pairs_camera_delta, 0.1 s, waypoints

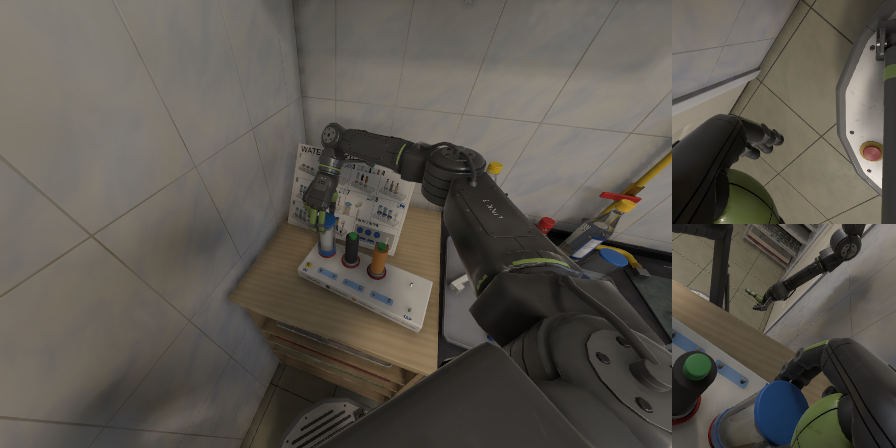R -28 -7 638, 1 70 71, -45 64 -63, 52, tips 14 12 125, 24 79 126, 6 79 126, -10 40 66, -22 39 59. L -236 809 548, 54 84 2, 69 -43 -58, 96, tips 15 12 123, 21 -106 124, 4 -106 125, -13 -107 122, -28 -104 102. Base. Head -25 45. Camera 1446, 0 -71 -71

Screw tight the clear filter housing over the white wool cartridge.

R: position x=+0 y=+1 z=+1 rotation rx=-0.1 ry=+13.8 rz=+14.5 grip=-15 thumb thumb_x=+1 thumb_y=+5 thumb_z=-1 index index_x=+0 index_y=-3 index_z=+0 middle middle_x=+0 middle_y=-2 middle_z=-1 ring ring_x=+0 ring_y=+0 ring_z=-1 little little_x=+0 little_y=+0 little_z=+0 | L: position x=+0 y=+0 z=+0 | base forward=+0 left=+0 turn_left=+0.0 | head pan=+0.1 tilt=+0.0
